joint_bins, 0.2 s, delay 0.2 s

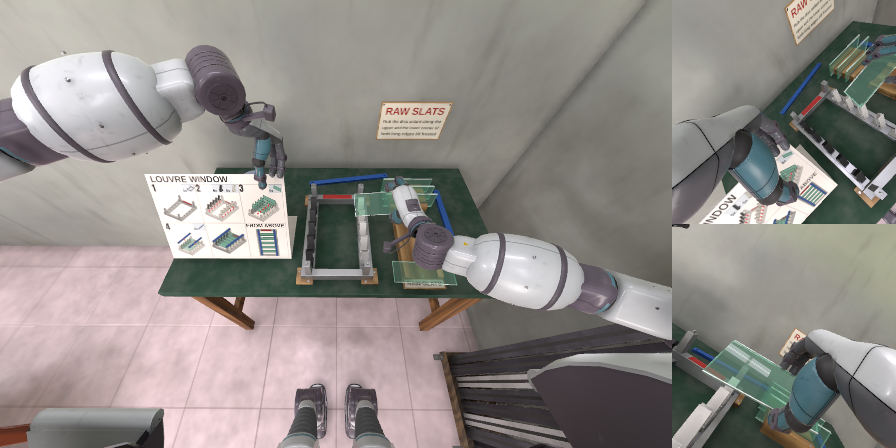R joints 44 60 -72 127 -28 -60 92, 606 -187 162, 62 5 -78, 78 7 63, 69, tips 21 13 153, 34 103 154, 10 103 154. L joints 90 55 -82 118 73 -81 48, 579 182 304, -32 8 -95, -92 24 33, 55, tips 21 -18 154, 34 -94 155, 9 -94 155. Torso joints 558. Base. Head 0 54. Camera 116 0 728, 58 0 -81, 0 -100 0

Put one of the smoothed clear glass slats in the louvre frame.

129 111 126 116 94 118 136 117 128 128 128 128 128 128 128 128 128 132 109 127 114 122 123 143 62 128 122 128 128 129 128 128 129 128 128 128 128 128 128 128
